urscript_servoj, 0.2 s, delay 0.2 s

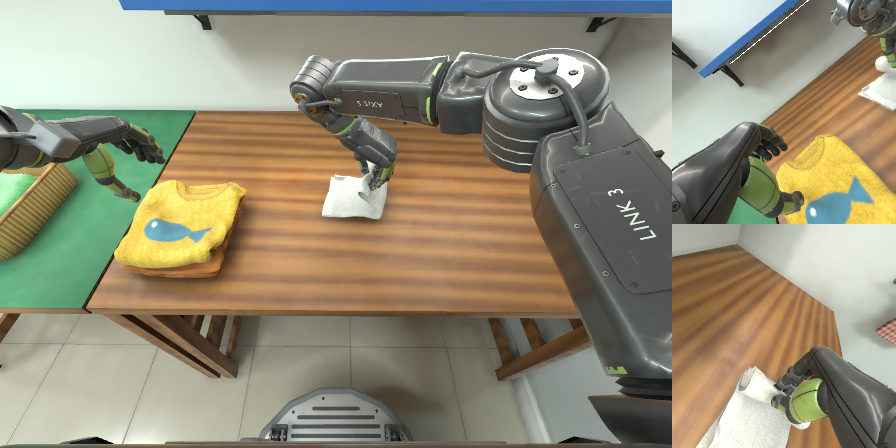R joints 101 -1 -113 58 -89 107 -27, 553 -75 79, 8 0 -100, -12 -99 -1, 1, tips 16 35 125, 22 52 126, 5 52 127, -13 47 121, -28 49 110. L joints 130 85 -119 125 76 -55 38, 447 311 172, 16 -10 -98, -97 17 -18, 61, tips 15 -9 124, 21 -85 126, 4 -85 125, -12 -84 122, -28 -87 109. Torso joints 304. Base. Head 0 52. Camera 98 3 486, 62 0 -78, 0 -100 0
servoj([1.7611, -0.0199, -1.9713, 1.0201, -1.5527, 1.8686, -0.4765]) # right
rq_move(251) # right
set_thumb([0.016, 0.035, 0.125]) # right
set_index([0.022, 0.052, 0.126]) # right
set_middle([0.005, 0.052, 0.127]) # right
set_ring([-0.013, 0.047, 0.121]) # right
set_little([-0.028, 0.049, 0.110]) # right
servoj([2.2765, 1.4828, -2.0757, 2.1900, 1.3291, -0.9610, 0.6549]) # left
rq_move(94) # left
set_thumb([0.015, -0.009, 0.124]) # left
set_index([0.021, -0.085, 0.126]) # left
set_middle([0.004, -0.085, 0.125]) # left
set_ring([-0.012, -0.084, 0.122]) # left
set_little([-0.028, -0.087, 0.109]) # left
set_torso([0.304])
set_base([0.000, 0.000, 0.0000])
set_head([-0.0009, 0.8992])

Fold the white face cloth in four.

servoj([1.6689, -0.0468, -1.8589, 0.9566, -1.6581, 1.8832, -0.4713]) # right
rq_move(255) # right
set_thumb([0.021, 0.078, 0.101]) # right
set_index([0.019, 0.027, 0.113]) # right
set_middle([0.005, 0.036, 0.118]) # right
rq_move(93) # left
set_index([0.021, -0.085, 0.125]) # left
set_ring([-0.012, -0.085, 0.122]) # left
set_head([0.0014, 0.8987])
